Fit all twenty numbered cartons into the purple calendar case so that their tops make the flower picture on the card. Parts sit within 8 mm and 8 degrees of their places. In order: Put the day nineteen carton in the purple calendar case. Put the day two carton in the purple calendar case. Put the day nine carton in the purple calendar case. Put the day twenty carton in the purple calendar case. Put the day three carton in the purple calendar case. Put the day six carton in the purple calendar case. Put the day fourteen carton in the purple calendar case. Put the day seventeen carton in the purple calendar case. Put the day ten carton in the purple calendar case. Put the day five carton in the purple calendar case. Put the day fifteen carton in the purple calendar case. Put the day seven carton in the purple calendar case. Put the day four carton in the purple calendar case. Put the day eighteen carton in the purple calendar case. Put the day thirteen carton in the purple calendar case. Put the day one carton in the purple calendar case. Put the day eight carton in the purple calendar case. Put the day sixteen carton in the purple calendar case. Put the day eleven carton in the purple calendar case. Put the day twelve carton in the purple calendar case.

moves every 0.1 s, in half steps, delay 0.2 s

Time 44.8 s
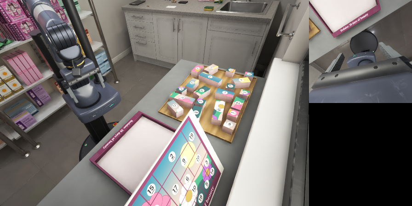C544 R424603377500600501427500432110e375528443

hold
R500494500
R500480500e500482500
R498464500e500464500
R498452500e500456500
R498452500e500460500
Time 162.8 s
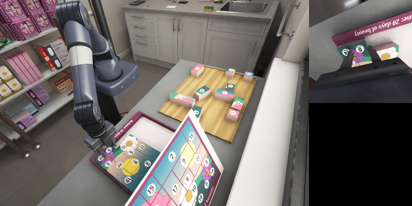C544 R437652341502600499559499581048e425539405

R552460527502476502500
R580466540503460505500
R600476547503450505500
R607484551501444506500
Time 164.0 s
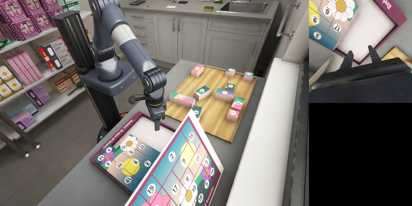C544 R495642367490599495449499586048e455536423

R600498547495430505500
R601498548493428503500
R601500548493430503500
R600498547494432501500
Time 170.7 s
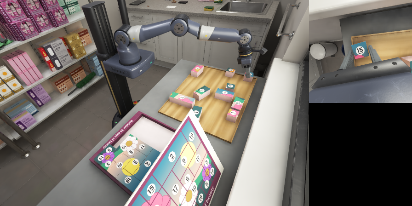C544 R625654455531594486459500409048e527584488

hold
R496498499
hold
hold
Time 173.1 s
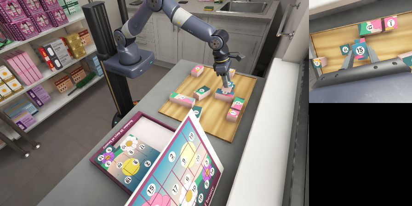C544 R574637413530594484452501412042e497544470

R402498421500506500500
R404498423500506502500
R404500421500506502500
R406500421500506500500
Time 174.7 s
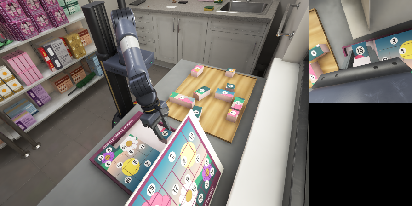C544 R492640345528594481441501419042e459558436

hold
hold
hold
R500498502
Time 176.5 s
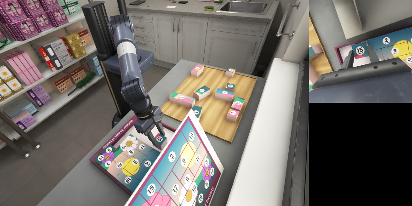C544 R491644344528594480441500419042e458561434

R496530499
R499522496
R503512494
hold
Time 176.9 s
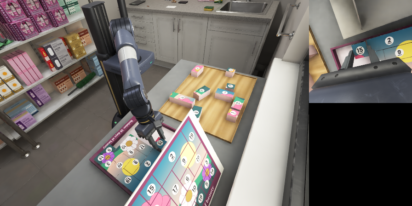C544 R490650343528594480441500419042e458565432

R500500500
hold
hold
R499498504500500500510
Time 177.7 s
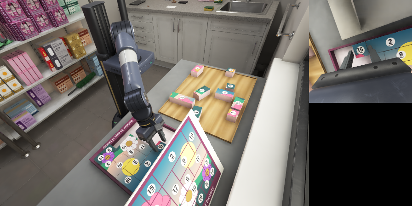C544 R491652342528594480441500419048e458566432

hold
R509484510
R523470522502500502500
R549470545503500505500
R576478568505500507500
R590486580505498507500
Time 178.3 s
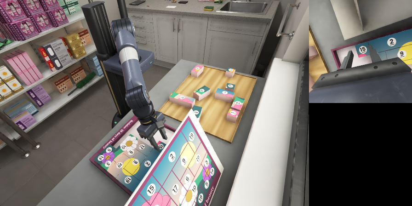C544 R494648345527594481441500419048e461561435

R592492582505498507500
R593494583507498509500
R593496583507498509500
R595498585509498510500
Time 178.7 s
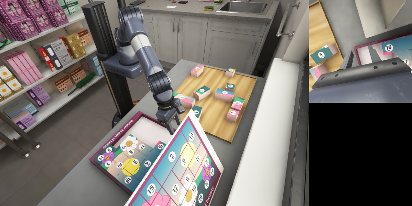C544 R514646362522596485442500419048e473553443

R593498585509498510500
R595500585506496511500
R593500585507496509500
R593500583507498509500
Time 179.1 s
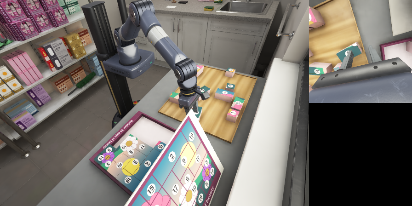C544 R537646382513599491443500418048e486553451

R593502585509498510500
R595504585507498509500
R592504582507498509500
R592506582507498507500
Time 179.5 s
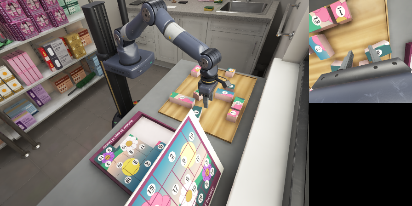C544 R558646400506600496445500417048e498558458

R586510577505498507500
R567510560503498505500
R542508540
R519504519502500500500
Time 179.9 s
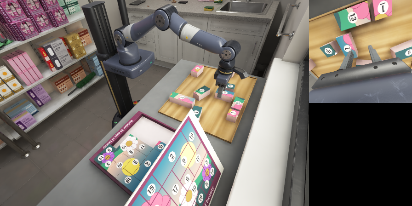C544 R575648415500600499446499416048e510568464

R505502507
hold
hold
hold
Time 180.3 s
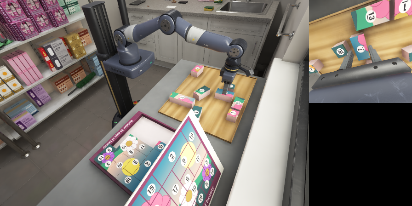C544 R579649418499600500446500416048e512571465

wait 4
R496498499
hold
hold
R498498500
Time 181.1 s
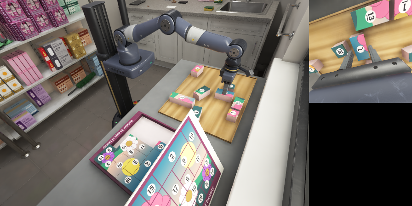C544 R579649418499600500446500416048e512571465

hold
R498500500
R498508502
R500518502
R500528502
R498532502
R498522502
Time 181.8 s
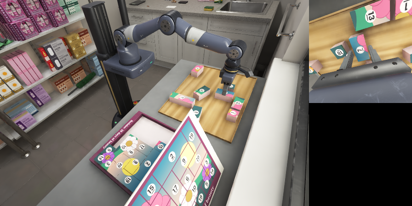C544 R579653418499600500446500416048e512573465

hold
R498498500
R498498500500500500488
hold
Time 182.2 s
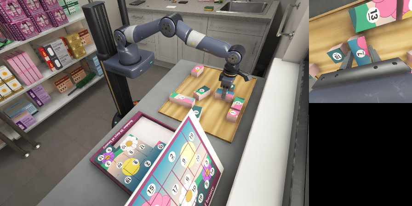C544 R579656418499600500446500416048e513574465

hold
hold
hold
hold
R498476502500500500490
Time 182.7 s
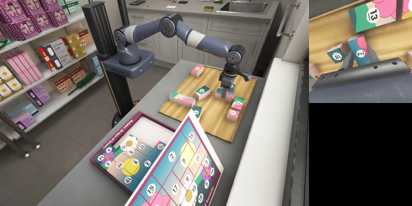C544 R579656418499600500446500416043e513574465

R496454501
R496442501
R488444500500502500500
R459454501500512500500
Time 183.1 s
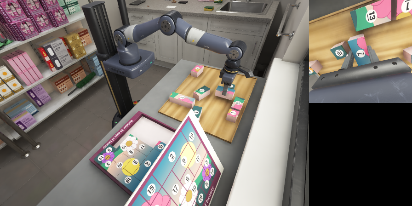C544 R579648418499600500446500416042e512570465

R427466500500524500500
R400476489500536500500
R384484478502546500500
R380490465502552500500
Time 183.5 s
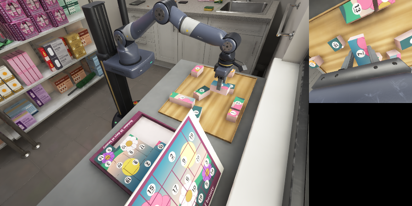C544 R565641418499600500433500426042e503554467

R382492456500556500500
R387496446500558500500
R393496439500558502500
R394498429500562502500
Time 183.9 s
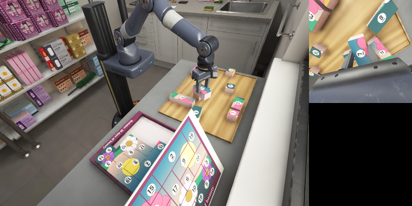C544 R537640407500600501406500465042e489542463

R401498424500562500500
R409500416500560500500
R418500411500558502500
R427502402498556502500
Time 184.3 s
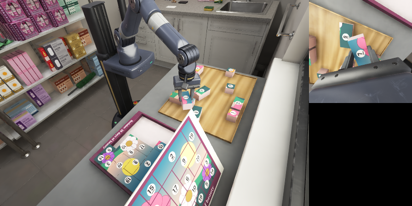C544 R517640390500600501401500510042e479542455

R435504396498554500500
R449508394500550500500
R462508398500542500500
R473510420498530500500
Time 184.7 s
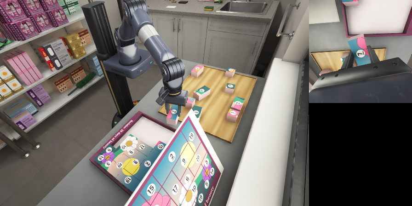C544 R505641369500600502411499545042e473555442

R480508448498520500500
R490504474
R495500491
R500496502498500500500
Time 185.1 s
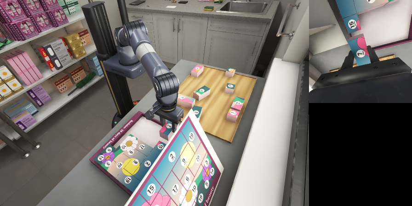C544 R501643357500600502419499559042e471570434

hold
hold
hold
hold
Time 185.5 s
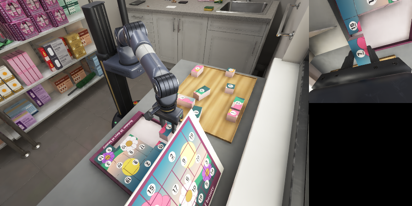C544 R501643356500600501419499559042e471570434

R498498502
hold
hold
R499498504
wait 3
R498506502
R498514502
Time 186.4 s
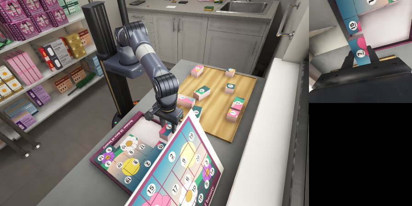C544 R501643357500600501419499559042e471569434

R498518502
R498518502
R496518499
R494518497
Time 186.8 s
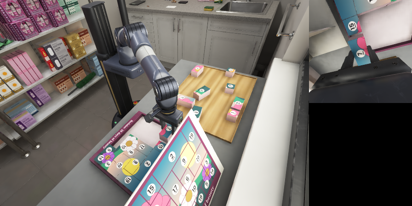C544 R500647357500600501419499559042e471571434

R494520497
R498522500
R502526500
R506528499
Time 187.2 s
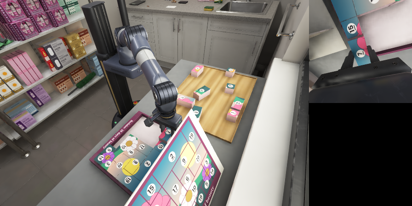C544 R500652356500600501419499559042e471574433

R504520499
hold
R498498502500502500500
hold
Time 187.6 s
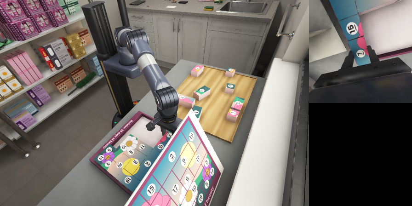C544 R501656355500600501419499559042e472577432

hold
R500498502500500500510
R500498502500500500506
hold
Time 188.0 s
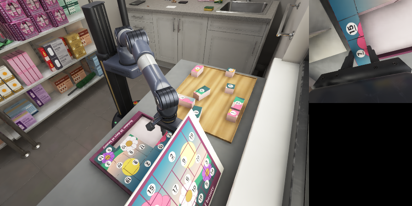C544 R500656355500600501420499560043e472577432

hold
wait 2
R498478502
R501460506
R511456530
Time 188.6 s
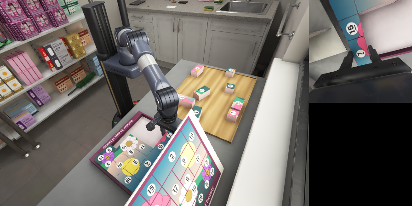C544 R501655355500600501420499560048e472577432

R524464561
R536474589
R544482611
R547488619
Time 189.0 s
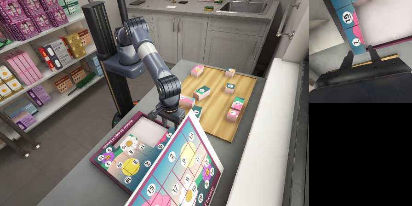C544 R505647367500600501420499560048e474560440

R547492619
R547494619500502500500
R549496620
R549498620
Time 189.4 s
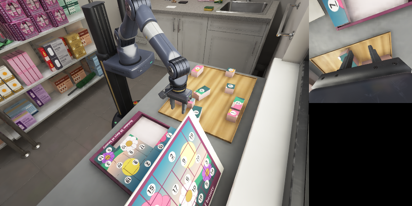C544 R516646392499600500420499560048e478543454

R549498620
R547498618
R545498617502502500500
R547500619
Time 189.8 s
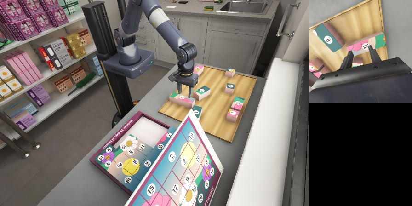C544 R527645418499600500420499560048e483535468

R547502618
R547502618
R547500616
R549502618
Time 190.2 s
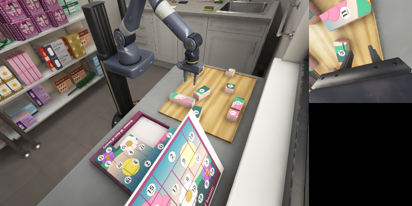C544 R539646447499600500421499561048e488530480

R547504616
R545506615
R542508609500502500500
R533508583
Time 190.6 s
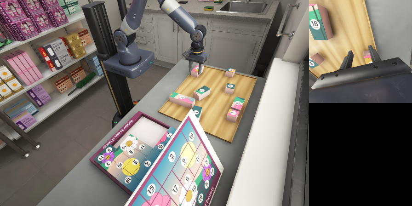C544 R550647472498600500421499561048e493529492

R523508557502500498500
R511504528502500498500
R501500508
hold
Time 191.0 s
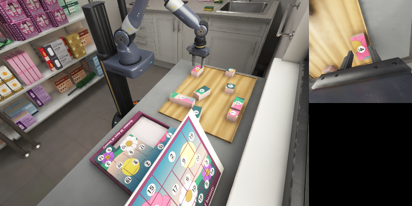C544 R554649482498600500421499562048e497530499

hold
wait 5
R498500498
hold
R498498498
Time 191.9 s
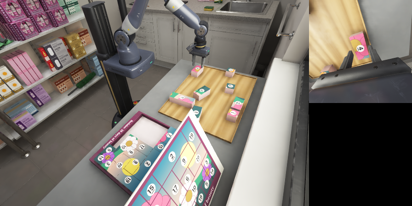C544 R554649482499600500421499562048e497530498

hold
hold
R498510500
R496522499
R496526499
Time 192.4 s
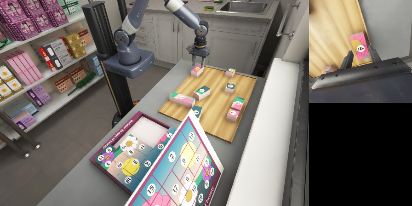C544 R554650482499600500421499562048e498531498

R498520500
R498512500
R498504500500500498500
hold
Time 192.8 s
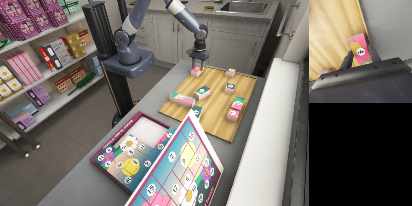C544 R554654482498600500421499562048e500533498

R498498500500500500487
hold
hold
hold
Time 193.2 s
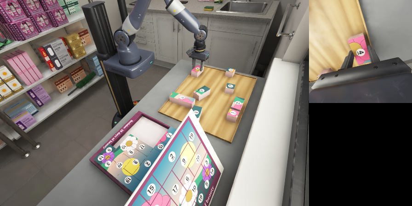C544 R554654482499600500421499562042e500533497

hold
R498498500500500500490
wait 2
R498476500
R498454500
R496440497500498498500
R491440490500494500500
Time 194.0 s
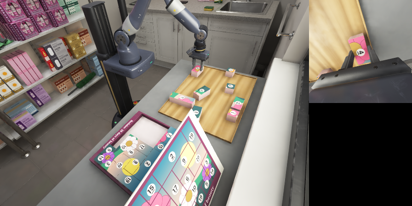C544 R554650482499600500421499562042e497531498

R478454464500482500500
R464470435500466500500
R450482410500448500500
R444488397500436500500
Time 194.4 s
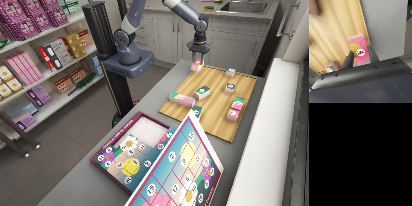C544 R550640474499600500413499550042e490526496

R443492393500430500500
R442496397500428500500
R446496402498428500500
R449498404498428500500
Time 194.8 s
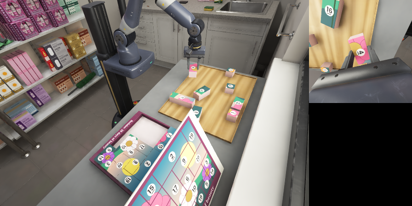C544 R538638452500600501400500502042e484525487

R452498411498430502500
R450500410498428502500
R452498411500428500500
R452500413500428500500
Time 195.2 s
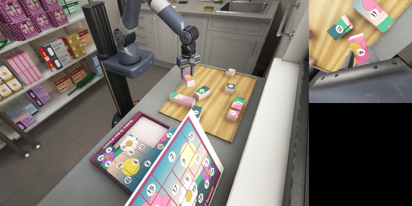C544 R528638432500600501413500451042e480527478

R452500415498428500500
R453500417498428500500
R452498415500428500500
R452500413500430500500
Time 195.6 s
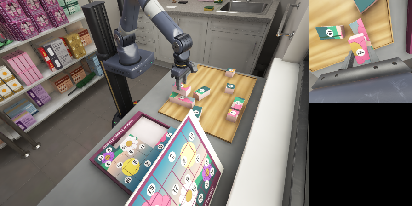C544 R517638413500600501451501413042e476530468

R452500413498430500500
R450502410498428500500
R449502408498428500500
R447502406498428500500
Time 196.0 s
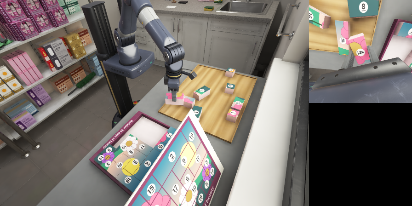C544 R507639394500600502503502400042e472537457

R446502402498426500500
R444504399498428500500
R442506399498432500500
R447508406498440500500
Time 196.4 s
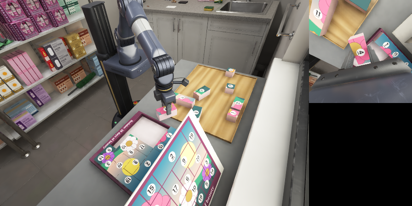C544 R497639375501600502549501413042e467548445

R458508424500456500500
R472508449500472500500
R486504475498484500500
R495498493
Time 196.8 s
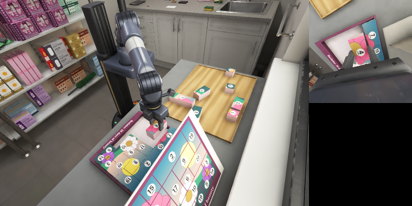C544 R486642356501600502579501439042e463564434

hold
hold
hold
hold
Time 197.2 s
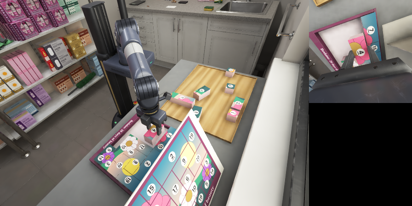C544 R485642354501600502581500441042e463565434

hold
R498498502
hold
R499498504
hold
R499498504
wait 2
R498504502
